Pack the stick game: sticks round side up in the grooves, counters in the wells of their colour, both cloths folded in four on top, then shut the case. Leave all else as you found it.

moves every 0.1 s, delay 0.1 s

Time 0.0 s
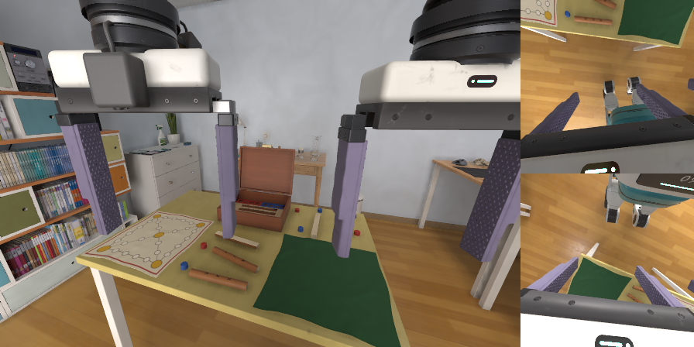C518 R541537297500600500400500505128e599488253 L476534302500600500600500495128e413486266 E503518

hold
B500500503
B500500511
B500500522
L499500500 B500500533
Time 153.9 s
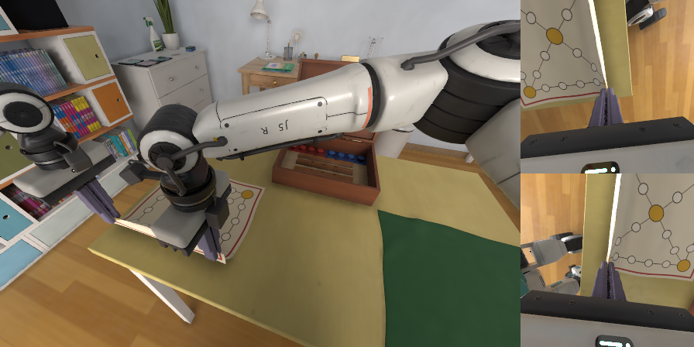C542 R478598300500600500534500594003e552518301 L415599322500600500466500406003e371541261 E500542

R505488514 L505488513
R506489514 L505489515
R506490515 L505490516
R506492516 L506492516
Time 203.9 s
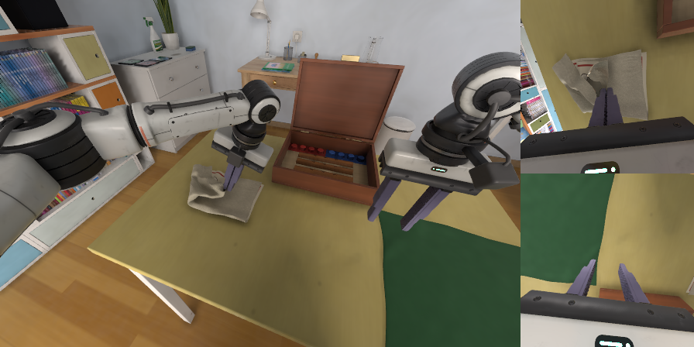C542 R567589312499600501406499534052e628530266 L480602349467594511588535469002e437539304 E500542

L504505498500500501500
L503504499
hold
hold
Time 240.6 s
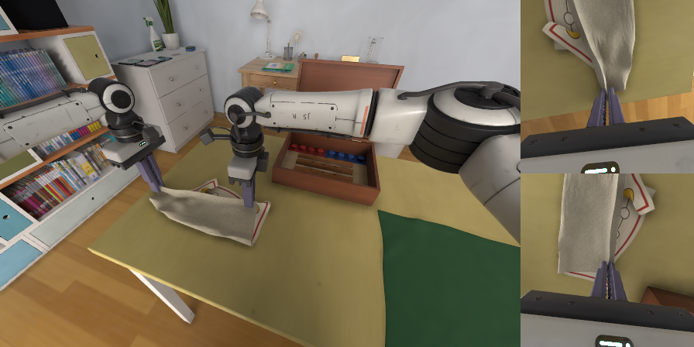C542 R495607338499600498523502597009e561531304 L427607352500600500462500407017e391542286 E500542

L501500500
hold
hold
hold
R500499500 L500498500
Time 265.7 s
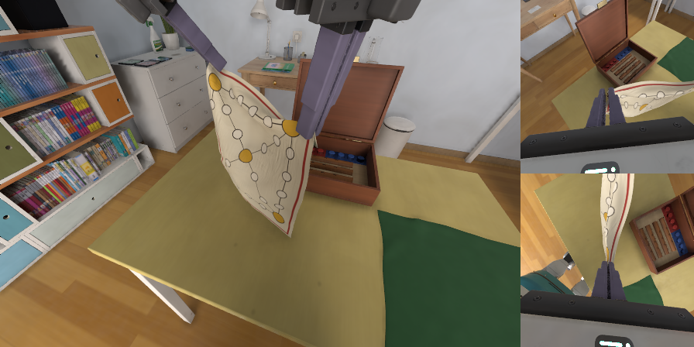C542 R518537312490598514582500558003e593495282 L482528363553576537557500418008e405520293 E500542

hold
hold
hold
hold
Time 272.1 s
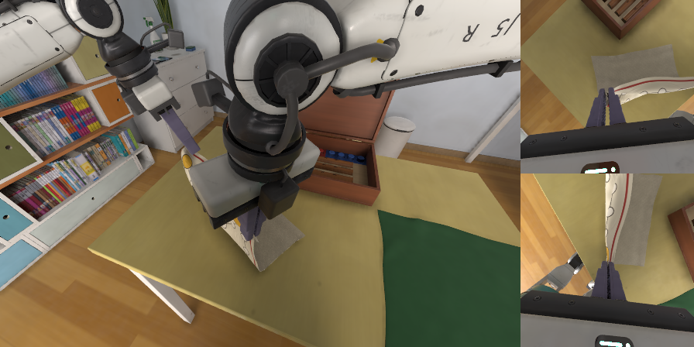C542 R498575297490598514582500557003e579501291 L463570350525595518558500418008e395531288 E500542

R504510503 L507510505499500501500
R505512504 L508512507
R506512504 L509512508500500501500
R506513504 L510513508500500501500
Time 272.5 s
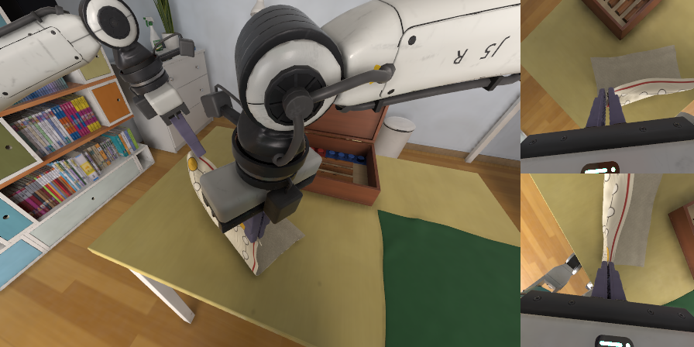C542 R499579298490599514582500557003e580503292 L465574352524596516558500418008e398532291 E500542

R506513504 L510514508499500501500
R507512506 L511514509499500501500
R508512506 L511513509500500501500
R508512506 L511513509500500501500
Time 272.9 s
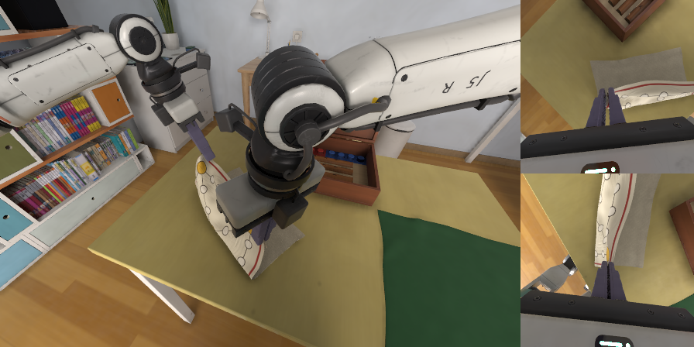C542 R502584300490599514582500557003e583506293 L470580355522596515557500418008e403534294 E500542

R508511506 L512513510500500501500
R509511507 L512513510
R509511507 L512513510500500501500
R509511507 L511514509499500501500
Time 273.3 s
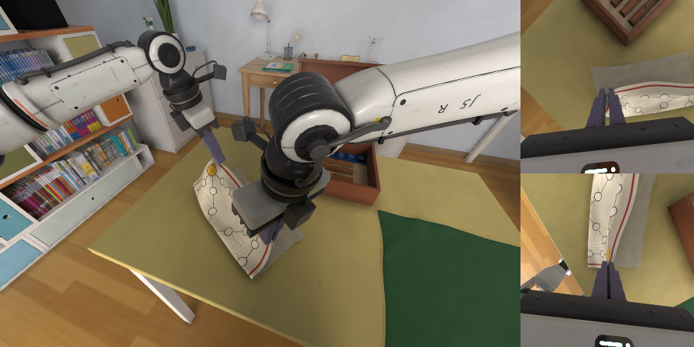C542 R506590303490599514582500557003e586509294 L475586359521597515557500418008e409536297 E500542

R509512507 L511514509
R508512506 L511514509500500501500
R508513506 L510514509
R508513506 L510515508500500501500
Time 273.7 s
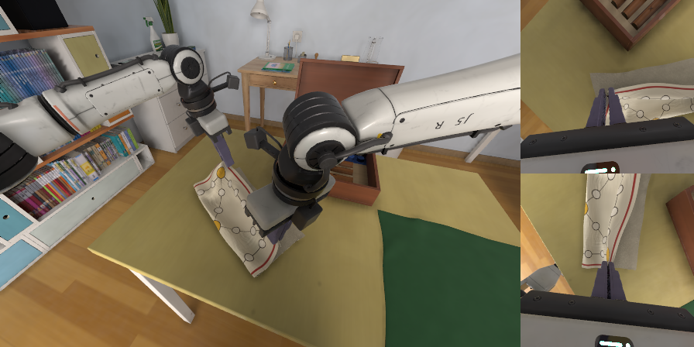C542 R510595306490598514582500557003e590512294 L480592364520597513557500418008e416538300 E500542

R507513506 L510516508499500501500
R507514505 L510516508
R508514505 L509515508500499501500
R507512505 L508514507
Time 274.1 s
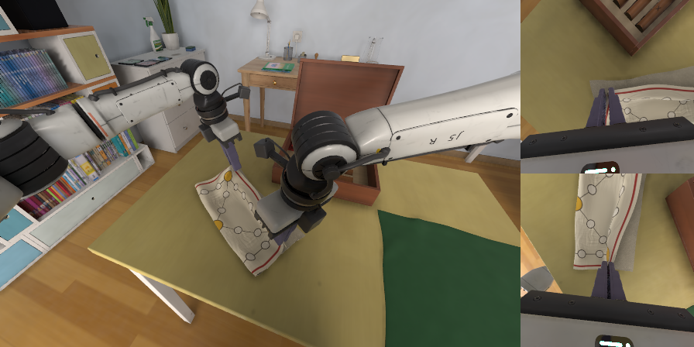C542 R513601309490599514582500557003e592516294 L484599367518598512557499418008e423541302 E500542

R506510504 L507512506500500501500
R504507503 L505508505
R502504502 L504505503
hold
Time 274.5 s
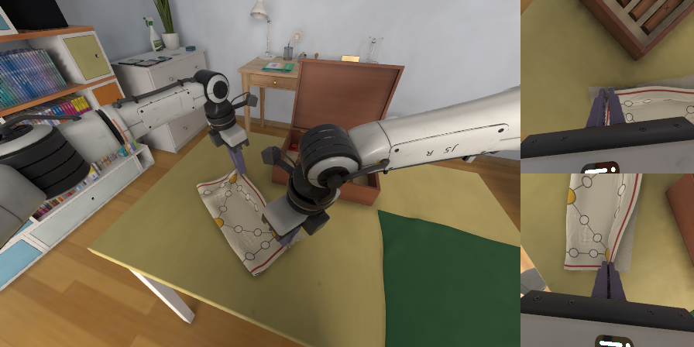C542 R515605310490598514582500557003e594519294 L487604370517598512557500418008e429543303 E500542

hold
hold
hold
R501502500 L500503501
R502505500500499500500 L501506502
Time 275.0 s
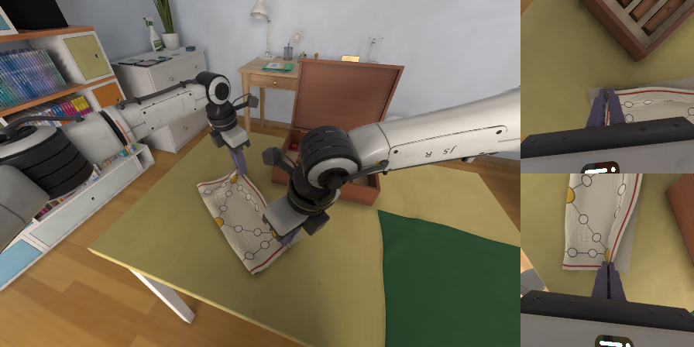C542 R516606311490598514582500557003e594519294 L488605370517598512557500418008e429543303 E500542

R502506501 L502508503499500500500
R501505501e499499500 L501507503
L500504502e503498501
hold
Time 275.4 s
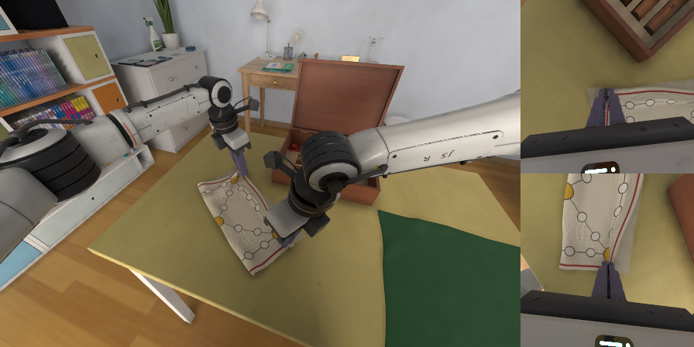C542 R516608311490598514581500558003e595520294 L488607371517598511557499418008e431545304 E500542

hold
L500501500
hold
R501500500500500500540 L500500501500500500527
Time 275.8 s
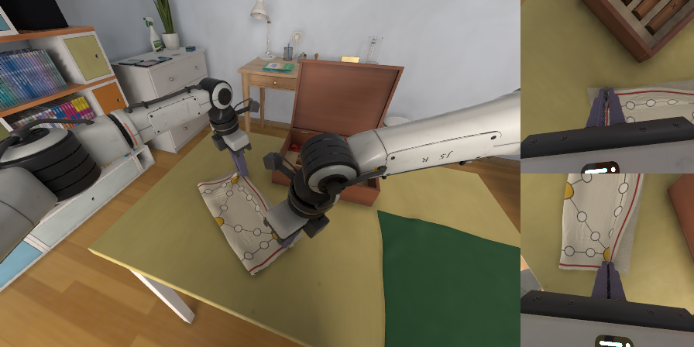C542 R516608311490598514581500558003e594520294 L488608371517598511557499418008e431544304 E500542

R503500501500500500540 L498500503
R506500503500500500540 L497500504
R507500504500500500540 L496500506
R506500505500500500540 L497500505
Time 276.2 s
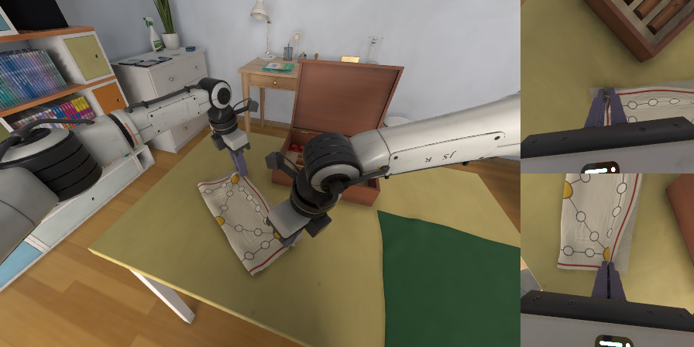C542 R518608312490598514581500558004e596520294 L487608372517598511557499418022e432544304 E500542

L498500503
R501500501
hold
hold
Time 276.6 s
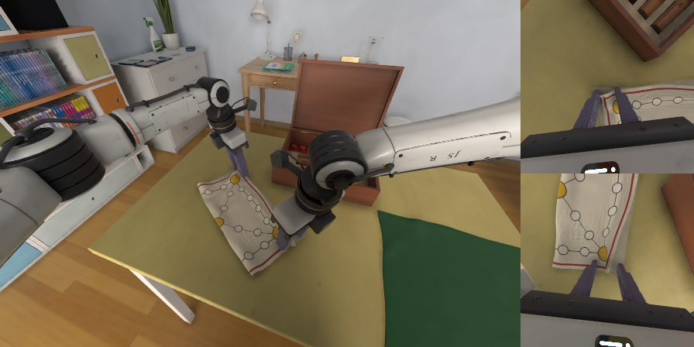C542 R519608313490598514581500558044e597520293 L487608374517598511557499418035e433544304 E500542

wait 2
R500498499 L500498500
R501494499 L499496500
R501489499 L499493499
R501484498 L499491499
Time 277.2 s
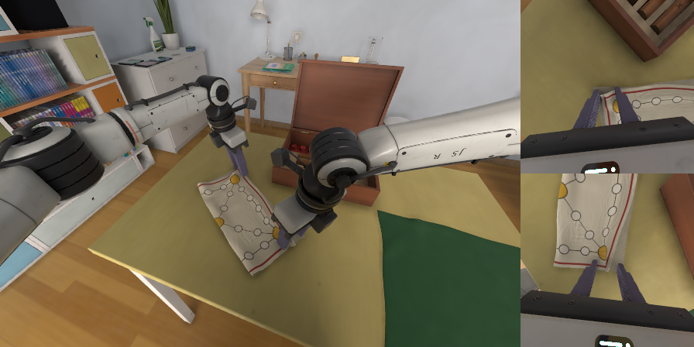C542 R519607313490598514581500558044e598520293 L486607374517598511557499418035e433544304 E500542

R502479498500499500500 L498488498
R502476499500496500512 L497485498
R499482505500491501500 L497483496
R496490510500487501500 L496484493500500500521
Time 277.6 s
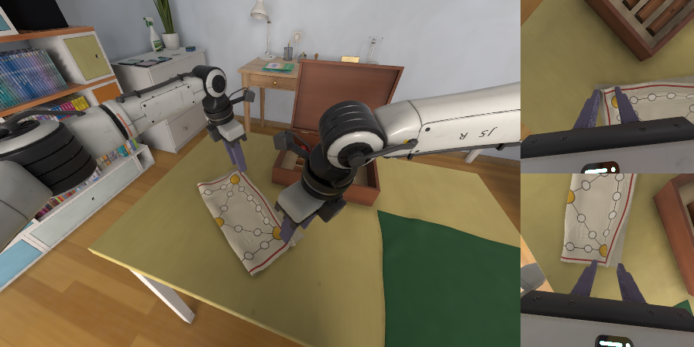C542 R520597312489598514579500562044e600516290 L485601373517598511557499418035e431542304 E500542

R495496513500485501500 L495487490
R494498513500484502500 L496489486
R494499513500484502500 L496493483500500501500
R495499513501484502500 L496497482
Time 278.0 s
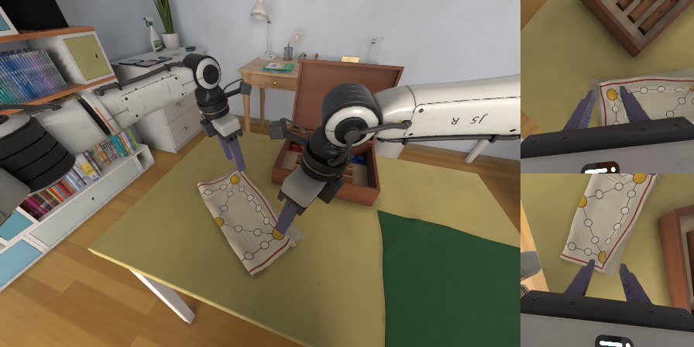C542 R518596318483598511562502578056e601518290 L484596368517598512557500418056e425539303 E500542

R495499513501484502500e500504501 L496499482e484497496
R495499513501485502500e496505503 L496499482499500500500
R494499513501484501500 L496498482
R494499513501484501500 L495499482499500501500
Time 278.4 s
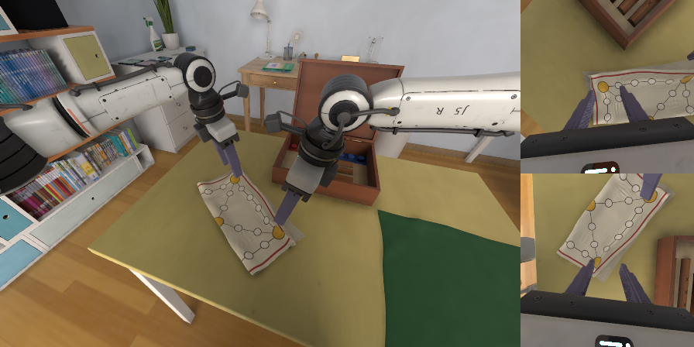C542 R515595324479597507542502591056e600520292 L482595360516598512558500418056e418538301 E500542

R495498513501484502500 L495499481
R495499512500484502500 L496499481
R495499512500484502500 L496499482
R495499513501484502500 L496499482
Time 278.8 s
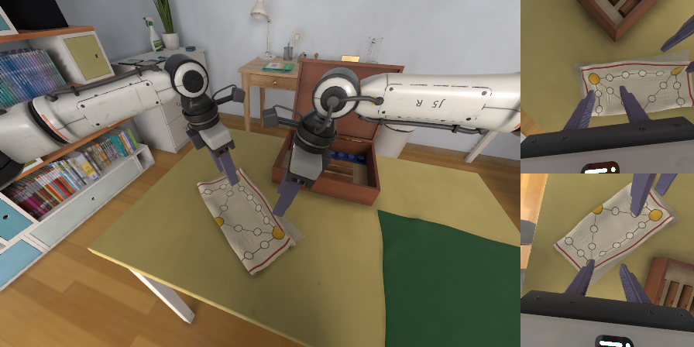C542 R513594329475597502518503598056e597524294 L480594351515598512558501418056e411538298 E500542

R495499513501485502500 L496498481
R495499512501485501500 L496498481499500501500
R495499512501484501500 L496499482
R496499513501484502500 L496499482
